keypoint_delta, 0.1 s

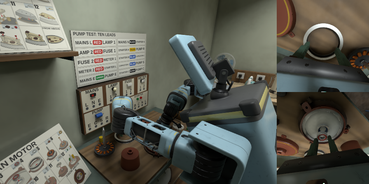R 120 573 786, -34 94 0, 4 1 -100, 32. L -82 585 877, 1 100 0, -45 0 -89, 85. Base. Camera 651, 0 33 94, 100 -1 0

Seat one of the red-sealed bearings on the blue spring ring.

R501511496501501467499499530 L500500500 B500500500
